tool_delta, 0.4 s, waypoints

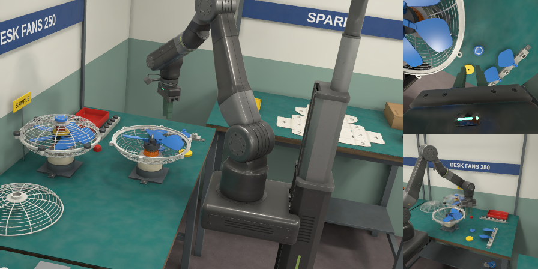R -56 692 1809, 3 100 2, -46 0 89, 22. Base. Camera 865, 4 39 92, 99 -12 0

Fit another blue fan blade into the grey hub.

R431563542498500449500 B500500500
